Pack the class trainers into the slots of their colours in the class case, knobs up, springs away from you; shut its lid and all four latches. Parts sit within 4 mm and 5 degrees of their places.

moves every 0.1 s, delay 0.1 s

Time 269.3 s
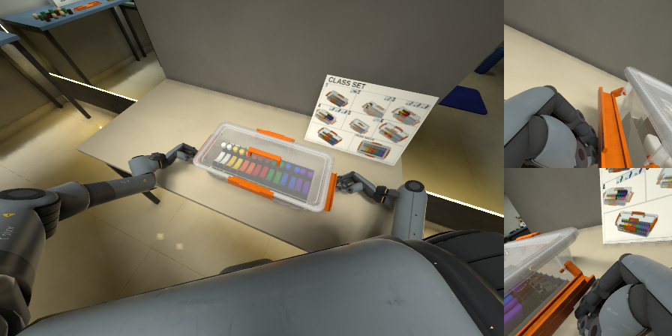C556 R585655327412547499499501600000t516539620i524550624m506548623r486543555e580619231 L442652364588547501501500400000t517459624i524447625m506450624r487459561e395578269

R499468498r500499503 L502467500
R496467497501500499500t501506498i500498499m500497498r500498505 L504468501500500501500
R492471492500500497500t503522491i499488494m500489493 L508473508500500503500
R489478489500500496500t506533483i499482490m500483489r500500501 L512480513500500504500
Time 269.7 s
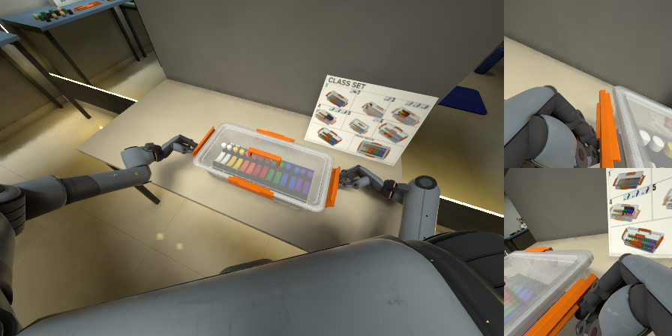C556 R584642326413549499499500600000t516540620i524549624m506548623r487542560e580618227 L444639366587549501501500400000t516459624i524448624m506450624r487459561e391569269

R488487489500500497500t504526486i499486492m500488492r500501497e499495480 L514489511500501504500
R487495492500500498500t503517492i499490495m500492495r500501497e504493481 L513496506500500503500
R490498496t502509496i499494498m500496498e503495489 L511499502t502486495i499508497m500506497
R493499500t501501499i500498500m500500501r500501498e500499497 L509500498t504476488i499514494m500511493
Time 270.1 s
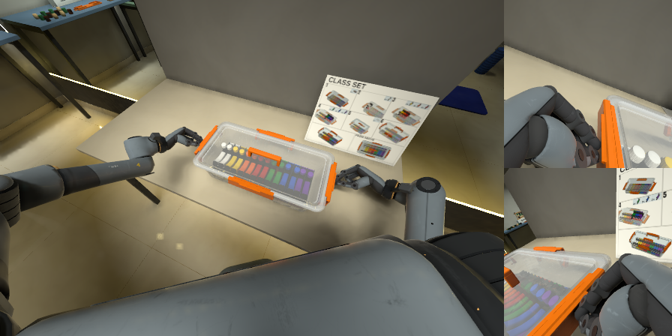C556 R579639322415553500500500600000t516542619i524549623m506547622r486543557e581616219 L448636369585553501501500400000t515458623i524448624m506450624r487459561e391566270

Rt500494501i500502501m500503502r500501498 Lt506470484i499518492m500514491r500499498
Rt500492502i500505502m500504502 Lm500514491r500499497
R496500501r500499502
Rr500498504 Lr500499498
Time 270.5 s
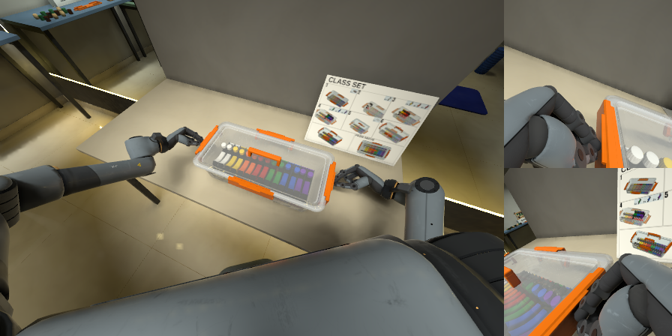C556 R579638322415553500500500600000t515534621i524547623m506551624r486543556e581616219 L448636369585553501501501400000t516455622i524449624m506451623r487458558e391566270

R497499500 L504500499t505474486i499516493m500512493
R502497498t500494501i501513503m500508501r500499504 L500498501t503488493i500504497m500501497r500501502
R508492496t500485502i502521503m500521501r500499505 L493492504t501514501i501486501m500482501r500501505
R518482493t500480501i503532502m500527500r500499506 L482482507t501530502i503471501m500470502r500503507
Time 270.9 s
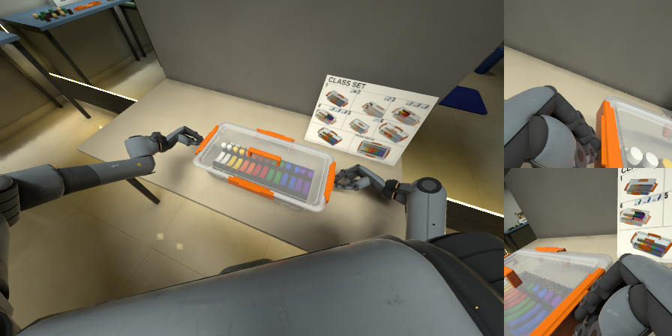C556 R581637321415553499500500600015t516527622i524557625m506560625r487541561e582615219 L447634370585553501501500400000t516456621i524446624m506446623r487458560e391565271

R525471490t501485501i502522500r500499505 L474471509t501531503i502478501m500475502r500502507
R526464489i501515498 L473463510t500520501i502484499m500485500
R524463490i500504499r500500502 L475461509
R518471493 L481469507
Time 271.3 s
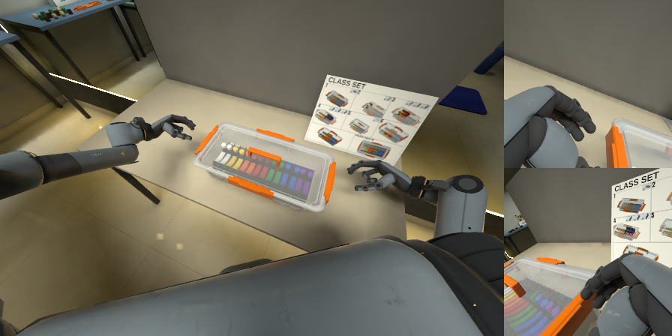C556 R592622317415553500500500600051t516512623i527581625m506580625r487540566e588612218 L436620374585553501501501400048t517486624i526421625m506420625r487460567e389555271

R511482496 L489482504i500499500
R505491498t500501500i500499499 L495492502
hold
hold
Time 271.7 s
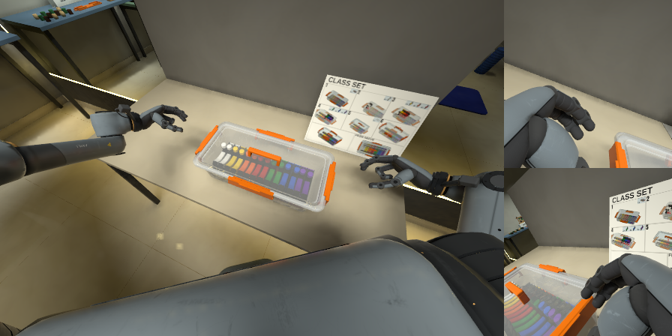C556 R595617316415553500500500600050t517513623i527580624m506580625r487540567e591610218 L433615375585553501501500400050t517487624i527420625m506420624r487460567e389552271

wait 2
R500500500500500499500
hold
R500500500
hold
